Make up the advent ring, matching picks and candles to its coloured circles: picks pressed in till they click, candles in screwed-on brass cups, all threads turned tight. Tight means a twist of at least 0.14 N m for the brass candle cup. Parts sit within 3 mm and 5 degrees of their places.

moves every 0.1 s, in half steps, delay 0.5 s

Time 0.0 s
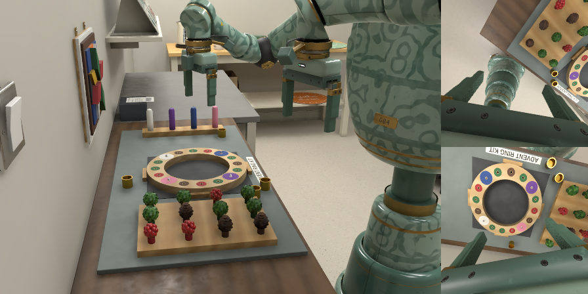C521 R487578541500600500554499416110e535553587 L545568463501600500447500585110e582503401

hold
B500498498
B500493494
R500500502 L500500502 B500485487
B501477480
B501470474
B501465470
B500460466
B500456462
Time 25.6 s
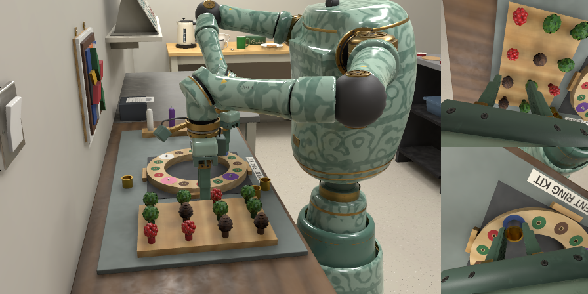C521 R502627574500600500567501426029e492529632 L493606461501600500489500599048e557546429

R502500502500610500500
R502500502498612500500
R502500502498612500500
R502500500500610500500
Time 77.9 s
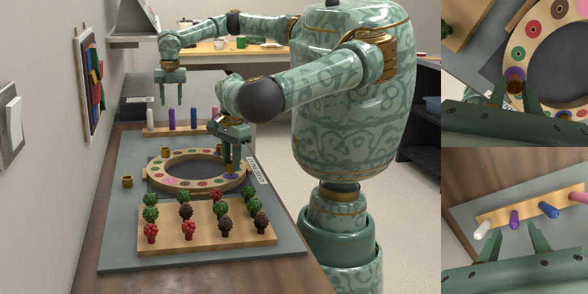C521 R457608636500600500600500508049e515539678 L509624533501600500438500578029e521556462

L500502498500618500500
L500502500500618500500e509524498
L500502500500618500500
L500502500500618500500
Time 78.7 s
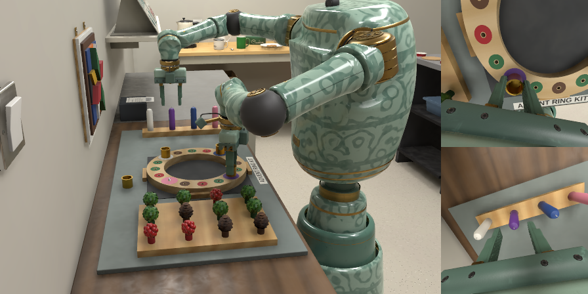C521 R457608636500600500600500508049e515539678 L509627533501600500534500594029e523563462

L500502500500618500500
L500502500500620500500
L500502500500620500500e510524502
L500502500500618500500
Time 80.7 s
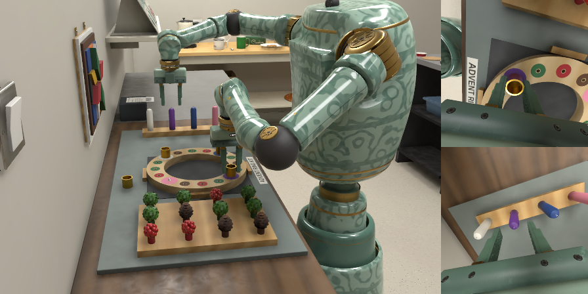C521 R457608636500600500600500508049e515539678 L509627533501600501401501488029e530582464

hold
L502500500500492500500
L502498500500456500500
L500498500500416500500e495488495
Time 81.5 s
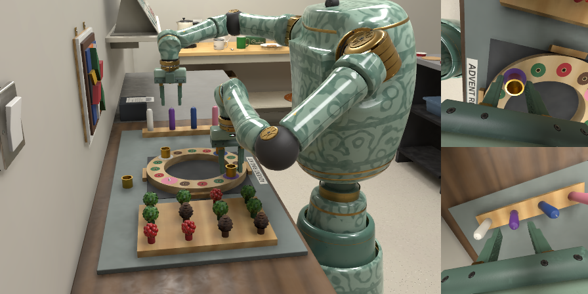C521 R457608636500600500600500508049e515539678 L509627534501600501401501484040e530582464

L502500500500388500500
L502498500500388500500
L500498500500388500500e492486498
L500500498500388500500
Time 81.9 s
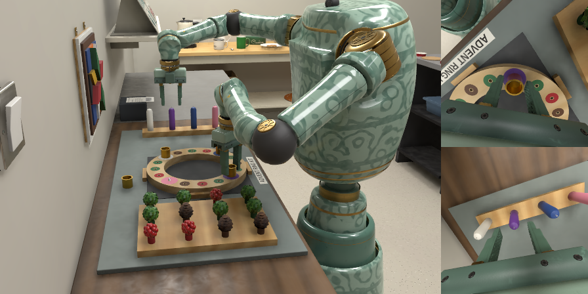C521 R457608636500600500600500508049e515539678 L509627533501600501442501419040e529578463

L502500498500388498500
L502498500500388500500
L500498500500388500500e494486501
L500500500500388500500
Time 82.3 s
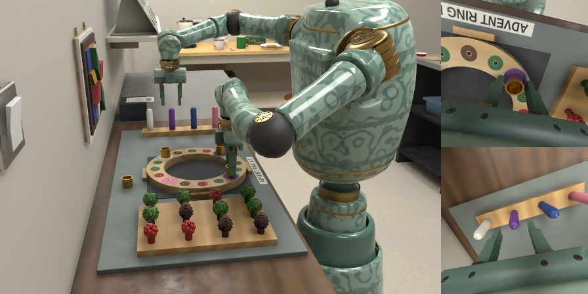C521 R457608636500600500600500508049e515539678 L509627533500600500521500402040e527574462

L502500500500388498500
L502498500500388498500
L500498500500388500500
L500500500500388500500e496488501
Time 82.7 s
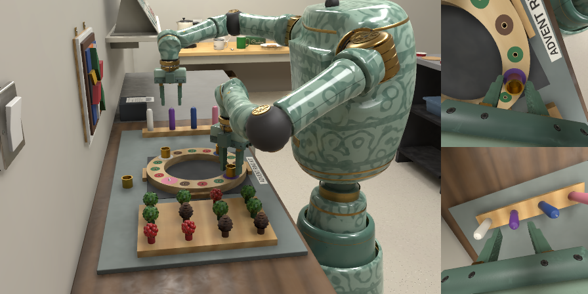C521 R457608636500600500600500508049e515539678 L509627533500600500587500451040e525570462

L502500500500388500500
L502500500500388500500
L502498500500388500500
L500498500500396500500e496488501
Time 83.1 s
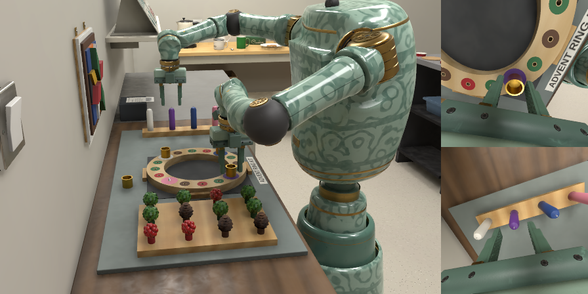C521 R457608636500600500600500508049e515539678 L509627533501600500595499532040e524567462

L500498500500436500500
L502500500500476498500
hold
hold
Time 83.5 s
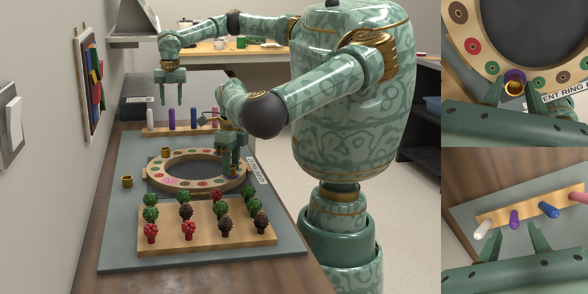C521 R457608636500600500600500508049e515539678 L509627533500600500540500592040e523563462

L500498500500502500460
hold
hold
hold
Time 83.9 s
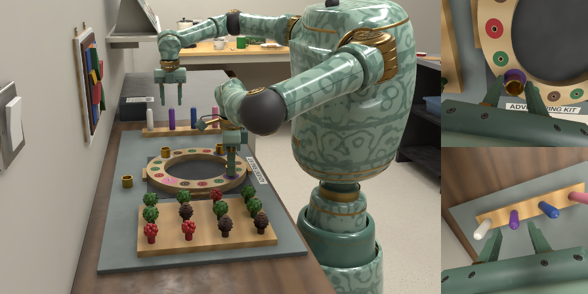C521 R457608636500600500600500508049e515539678 L509627533501600500501500600040e522562462

L500500498500508502500
L500498500500548502500
L502498500500592500500
L502498500502612500500
L502498500502612500500e509520498
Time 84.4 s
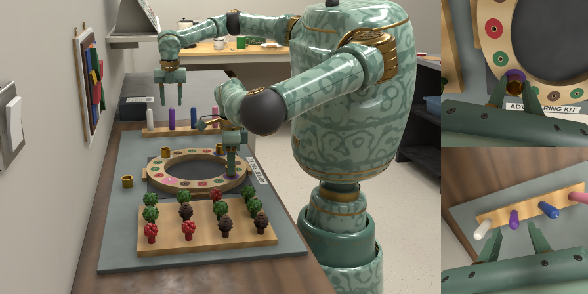C521 R457608636500600500600500508049e515539678 L509627533501600500501500600029e522562462

L502498500502612500500
L502498500502612500500
L502498500502612500500
L502498500502612500500e508522500
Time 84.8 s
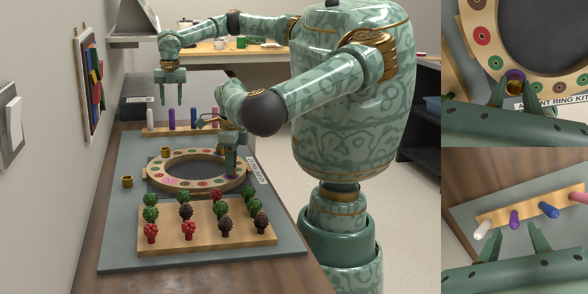C521 R457608636500600500600500508049e515539678 L509627533501600500536500593029e522563462

L502498500500612500500
L502498500500612500500
L502498500502612500500
L502498500500612500500e510520500
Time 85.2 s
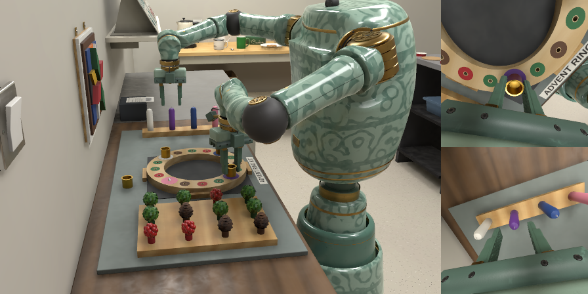C521 R457608636500600500600500508049e515539678 L509627533501600500593499536029e523566462

L502498500500612500500
L502498500500612500500
L502498500500614500500
L502498500500612500500e510522502
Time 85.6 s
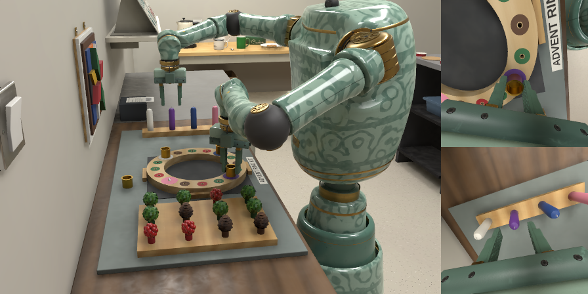C521 R457608636500600500600500508049e515539678 L509627533500600500589500454029e525570462

L502498500500612500500
L502498500500612500500
L502498500500612500500
L502498500500612500500e511520504
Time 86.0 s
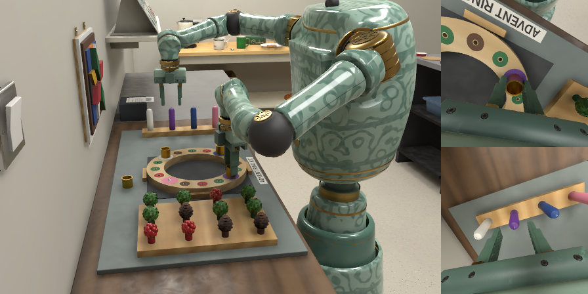C521 R457608636500600500600500508049e515539678 L509627533500600500526500403029e527574462

L502498500500612500500
L502498500500606500500
L500498500500566500500
L500498500500524500500
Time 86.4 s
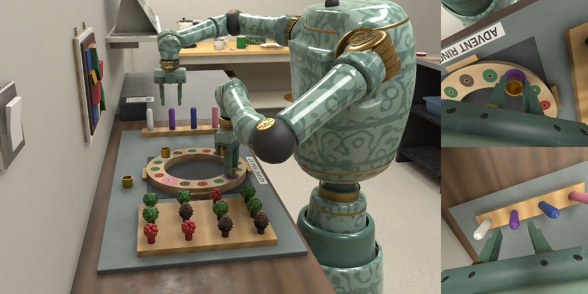C521 R457608636500600500600500508049e515539678 L509627533500600500445501416029e528578463

hold
hold
hold
hold
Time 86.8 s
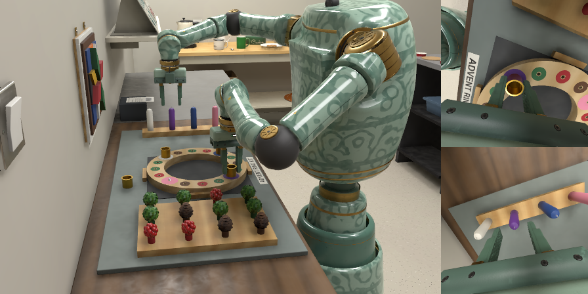C521 R457608636500600500600500508049e515539678 L509627533500600501401501483029e531582464

hold
L500498498
hold
hold
hold
L500498498500500500511
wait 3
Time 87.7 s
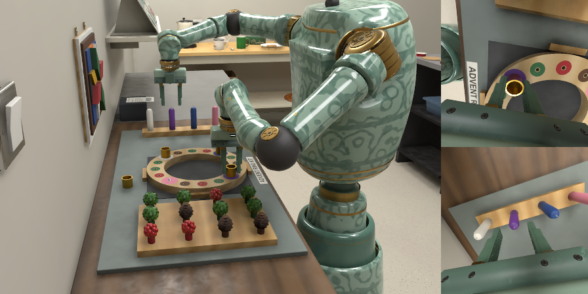C521 R457608636500600500600500508049e515539678 L509627533501600501400501493029e531582464

L502498500500476500500
L502498500500434500500e496492497
L500498500500402500500
L500500500500390500500
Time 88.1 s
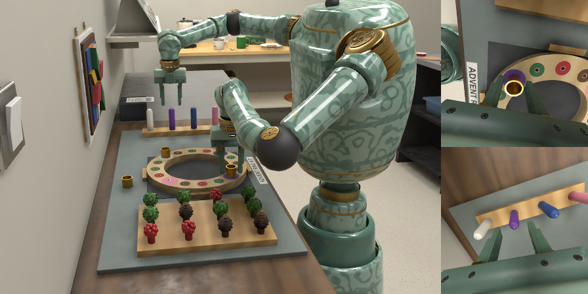C521 R457608636500600500600500508049e515539678 L509627533501600501400501493040e531582464

L502500500500388500500
L502498500500388500500e493486496
L502498500500388500500
L502500500500388498500
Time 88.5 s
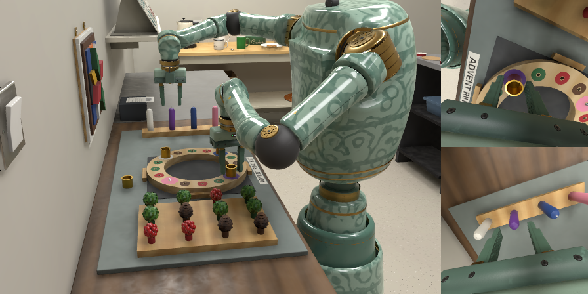C521 R457608636500600500600500508049e515539678 L509627533501600501407501462040e530581464

L500500500500388498500
L500498500500388500500
L500498500500388500500e494486499
L502500500500388500500
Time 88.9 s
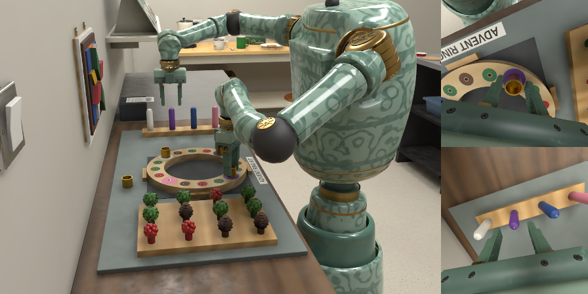C521 R457608636500600500600500508049e515539678 L509627533500600501466501406040e528577463

L500500500500388500500
L500498500500388500500
L500498498500388500500e494486499
L502500498500388498500
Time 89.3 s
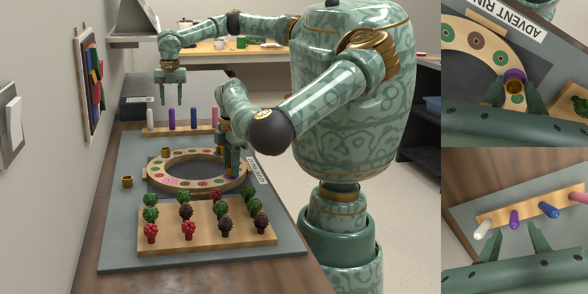C521 R457608636500600500600500508049e515539678 L509627533501600501547500412040e526573462

L502500500500388498500
L500498500500388500500
L500498500500388500500
L502500500500388500500e496488501
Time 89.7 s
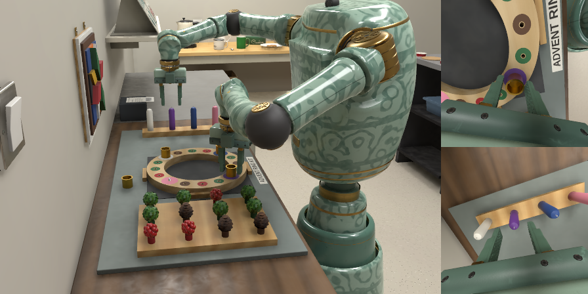C521 R457608636500600500600500508049e515539678 L509627533500600501597500476040e525569462

L502500500500388500500
L502500500500388498500
L500498500500414498500
L500498500500458500500
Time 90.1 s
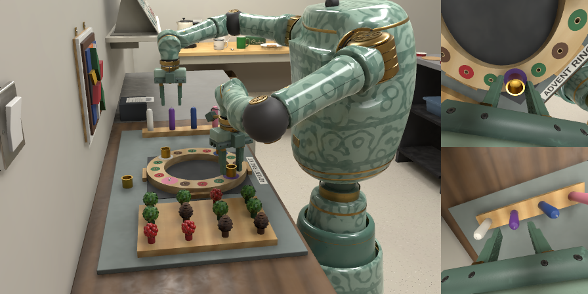C521 R457608636500600500600500508049e515539678 L509627533500600500582500557040e524566461

hold
hold
hold
L500500500500500500460
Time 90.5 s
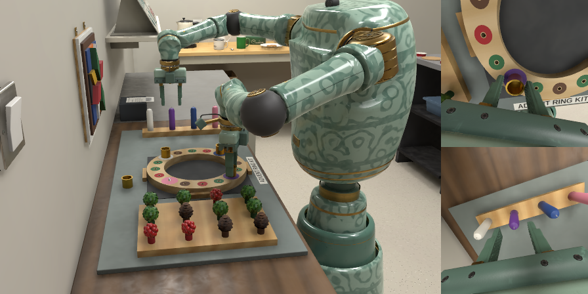C521 R457608636500600500600500508049e515539678 L509627533501600500515500599040e522562462

hold
hold
hold
L502498500500526500500
L502498500500574500500e504514499
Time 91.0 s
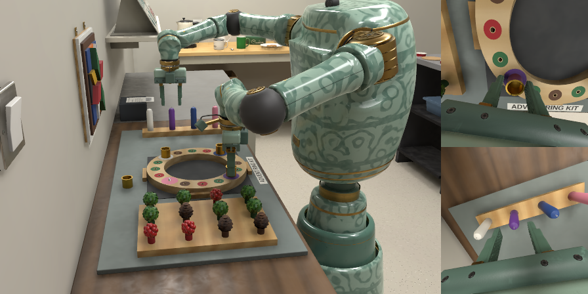C521 R457608636500600500600500508049e515539678 L509627533501600500505500600040e522561462

L502498500500606500500
L502498500500612500500
L502498500500612500500
L502498500500612500500e508520500
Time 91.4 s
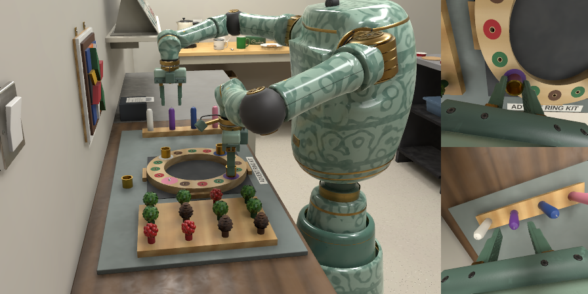C521 R457608636500600500600500508049e515539678 L509627533501600500505500600028e522561462

L502498500500612500500
L502498500500612500500
L502498500500612500500
L502498500500612500500e508520500
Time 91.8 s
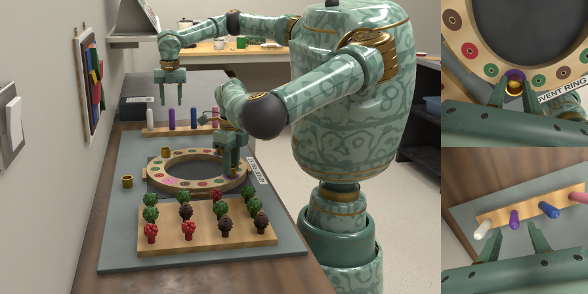C521 R457608636500600500600500508049e515539678 L509627533501600500566499575028e523564462

L502498500500612500500
L502498500502612500500
L502498500502612500500
L502498500500614500500e508518502
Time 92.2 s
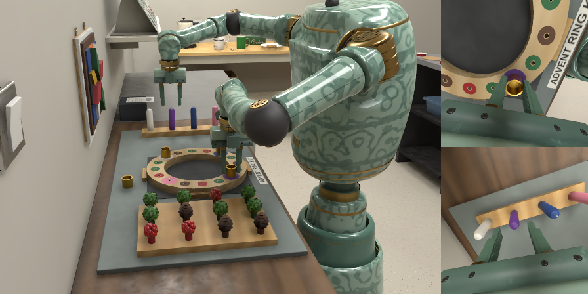C521 R457608636500600500600500508049e515539678 L509627533501600500600499501028e524568462

L502498500500612500500
L502498500500612500500
L500498500500612500500e508520502
L500498500502612500500
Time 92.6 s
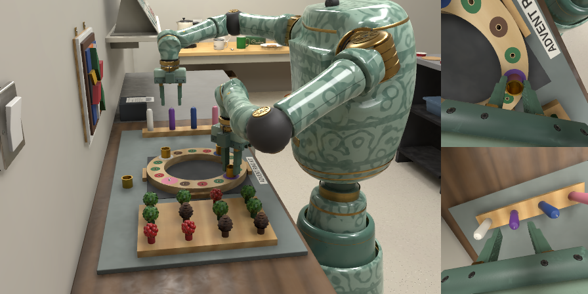C521 R457608636500600500600500508049e515539678 L509627533501600500568500427028e526572462

L502496500502612500500
L502496500502612500500
L502498500502612500500e511522504
L500496500502612500500
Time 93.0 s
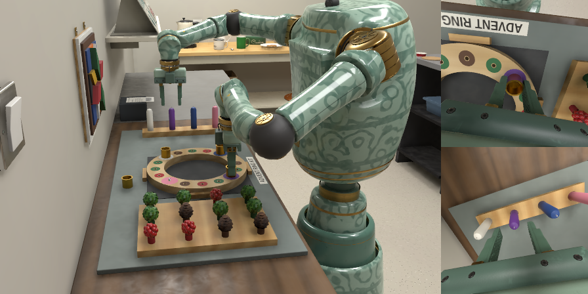C521 R457608636500600500600500508049e515539678 L509627533501600500491500400028e527575463

L502496500502588500500
L502498500502544500500
hold
hold
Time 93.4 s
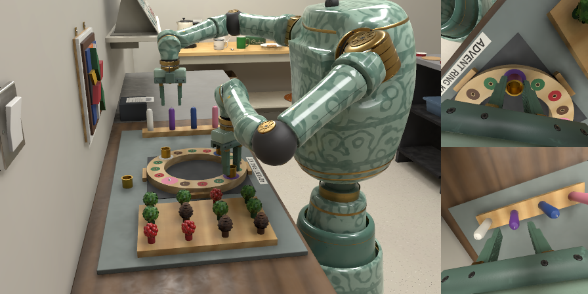C521 R457608636500600500600500508049e515539678 L509627533501600500420501440028e529579463

hold
hold
L502496500
hold
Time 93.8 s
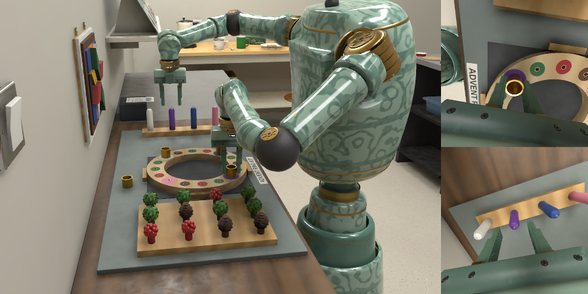C521 R457608636500600500600500508049e515539678 L509627533500600500400501497028e531582464

hold
L502496500500500500512
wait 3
L502500498500476500500
L502500498500432500500e499492496
L500500498500402500500
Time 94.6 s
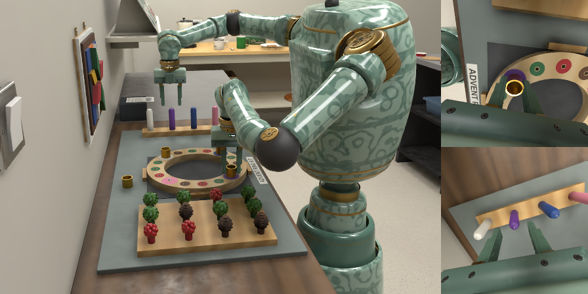C521 R457608636500600500600500508049e515539678 L509627533500600500400500497039e531582464

L500500500500392500500
L500498500500388500500
L500498500500388500500e493484496
L502500500500388500500
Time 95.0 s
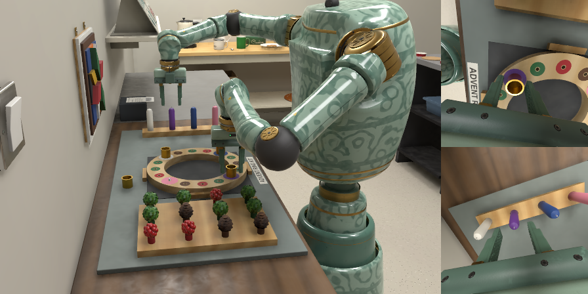C521 R457608636500600500600500508049e515539678 L510627533500600500400501490040e530582464

L502500500500388500500
L502498500500388500500
L500498500500388500500e495486497
L500498500500388500500
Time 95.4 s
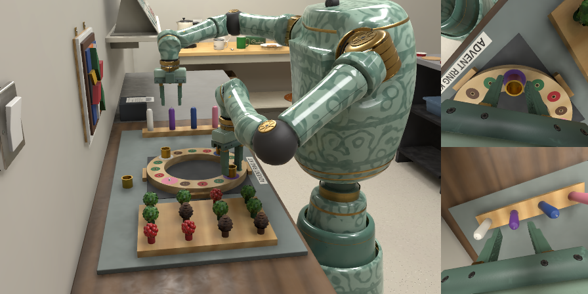C521 R457608636500600500600500508049e515539678 L509627533500600500436500423040e529578463

L502500500500388500500
L500500500500388500500
L500498500500388500500
L500498498500388500500e495488497
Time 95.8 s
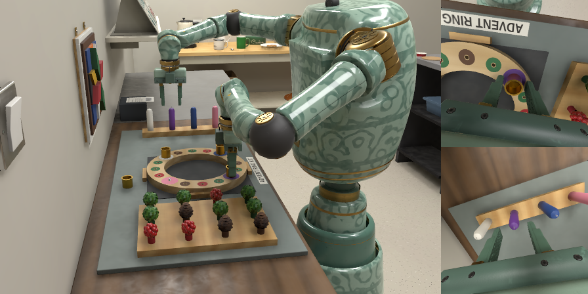C521 R457608636500600500600500508049e515539678 L510627533501600500514500401040e527574462

L502500500500388500500
L500500500500388500500
L500498500500388500500
L502498500500388500500
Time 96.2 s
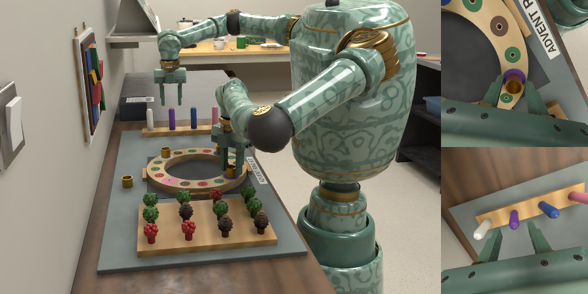C521 R457608636500600500600500508049e515539678 L510627533500600500583500444040e525570462

L502500500500388498500e498490500
L500498500502388500500
L502500498500388500500
L502500498500414500500
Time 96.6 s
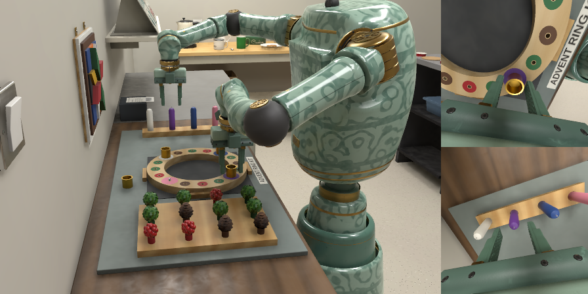C521 R457608636500600500600500508049e515539678 L509627533500600500597500525040e524567462

L500498500500458500500
hold
hold
L502500500500500500460
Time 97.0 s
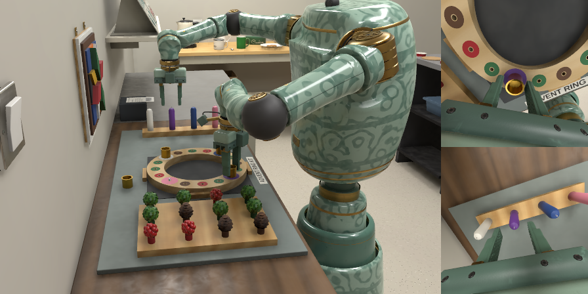C521 R457608636500600500600500508049e515539678 L509627533501600500546499589040e523564462

hold
hold
hold
L500500500500508500500
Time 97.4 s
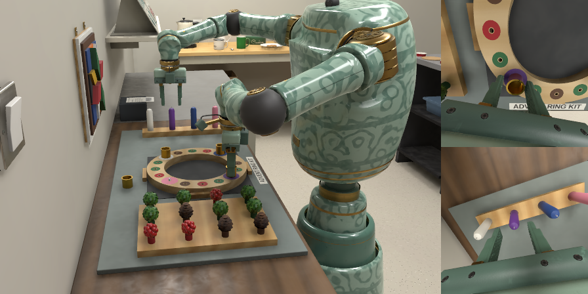C521 R457608636500600500600500508049e515539678 L509627533501600500508500600040e522561462

L500498500500550500500
L502498500500592500500e504516499
L502498500500610500500
L502498500502612500500
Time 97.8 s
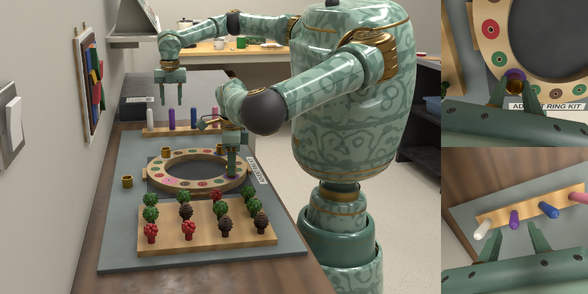C521 R457608636500600500600500508049e515539678 L510627533501600500508500600028e522562462

L500498500502614500500
L500498500500612500500e508518500
L502498500500612500500
L502498502500612500500
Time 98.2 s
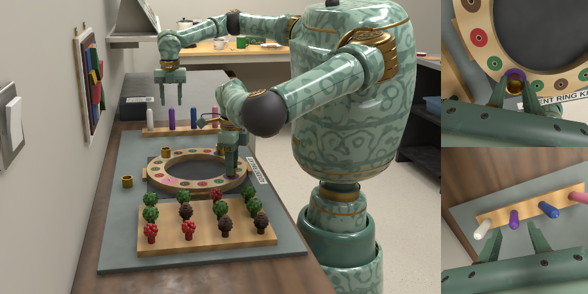C521 R457608636500600500600500508049e515539678 L510627533501600500542500591028e523563462

L502498502500612500500
L502498500500612500500e508520500
L502498500500612500500
L500498500500612500500
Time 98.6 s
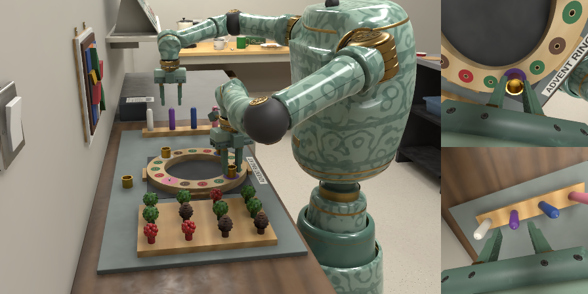C521 R457608636500600500600500508049e515539678 L509627533501600500596499529028e524567461

R502498500 L500498500500614500500
L502498500500612500500e508520502
L502498500500612500500
L502498500500612500500
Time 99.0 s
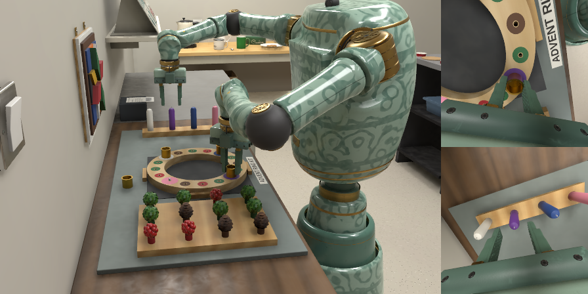C521 R457608636500600500600500508049e515539678 L509627533501600500586500448028e526570462

L502498500500612500500e509520504
L502498500500612500500
L502498500500612500500
L502496500500612500500
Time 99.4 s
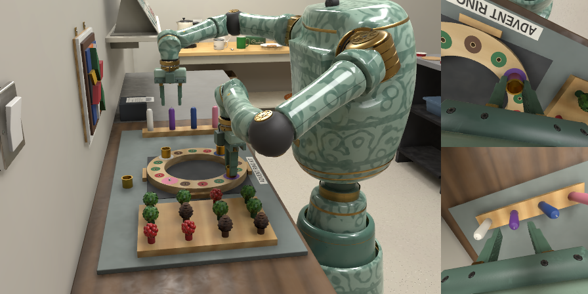C521 R457608636500600500600500508049e515539678 L509627533501600500519500402028e527574462

L502496500500614500500e511522506
L502496500500606500500
L502498500502568500500
L502498500
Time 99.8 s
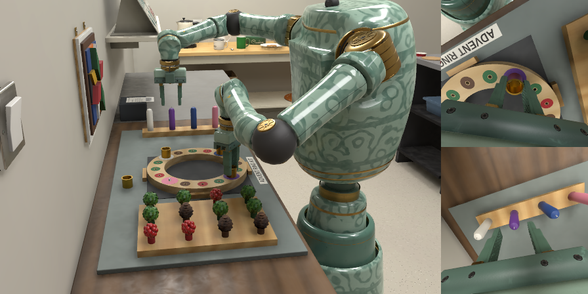C521 R457608636500600500600500508049e515539678 L509627533501600500440501420028e529578463

hold
hold
L502498500500518500500
L502498500500530500500
